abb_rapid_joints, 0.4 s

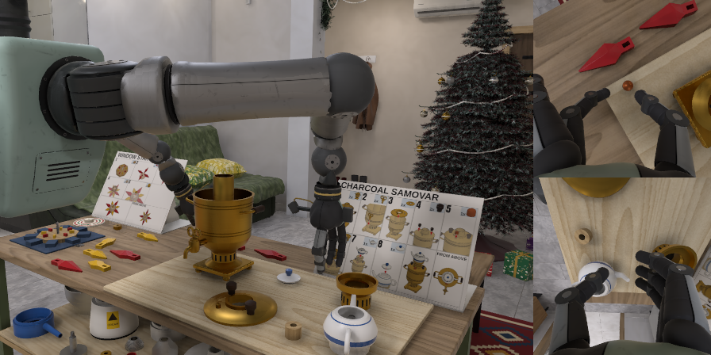R joints 101 58 -115 96 -74 4 121, 520 -386 157, -1 -1 -100, 99 12 -1, 39, tips 0 -29 145, 23 28 147, 0 27 147, -23 27 147. L joints 91 24 -130 68 -24 5 -160, 737 149 76, 41 -28 -87, -56 -83 -1, 36, tips 0 28 145, 23 -103 129, 0 -25 146, -23 -103 129. Torso joints 784. Base. Camera -381 -818 536, 82 54 -19, 55 -83 1
T_ROB_R: MoveAbsJ [100.9,57.6,-114.9,96.2,-74.4,3.7,121.0], vmax, fine, tool0;
T_ROB_R: g_MoveTo 38.7;
T_ROB_R: Set_thumb [0.0,-28.9,145.0];
T_ROB_R: Set_index [23.0,27.7,146.8];
T_ROB_R: Set_middle [0.0,27.5,146.7];
T_ROB_R: Set_ring [-23.0,26.9,146.6];
T_ROB_L: MoveAbsJ [90.8,23.8,-129.8,68.4,-23.9,4.7,-160.4], vmax, fine, tool0;
T_ROB_L: g_MoveTo 35.5;
T_ROB_L: Set_thumb [0.0,27.9,144.7];
T_ROB_L: Set_index [23.0,-102.8,128.7];
T_ROB_L: Set_middle [0.0,-25.3,146.3];
T_ROB_L: Set_ring [-23.0,-102.8,128.7];
Set_torso [784.3];
Set_base [0.0,0.0,0.0];

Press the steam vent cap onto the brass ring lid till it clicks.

T_ROB_R: g_MoveTo 38.8;
T_ROB_R: Set_thumb [0.0,-28.4,144.8];
T_ROB_R: Set_index [23.0,28.0,146.7];
T_ROB_R: Set_middle [0.0,27.3,146.7];
T_ROB_R: Set_ring [-23.0,26.9,146.3];
T_ROB_L: MoveAbsJ [89.6,22.4,-129.7,66.5,-23.5,4.9,-160.3], vmax, fine, tool0;
T_ROB_L: g_MoveTo 36.0;
T_ROB_L: Set_thumb [0.0,27.8,144.8];
T_ROB_L: Set_index [23.0,-101.8,129.0];
T_ROB_L: Set_middle [0.0,-25.9,146.4];
T_ROB_L: Set_ring [-23.0,-101.8,129.0];
Set_base [0.0,0.1,0.0];
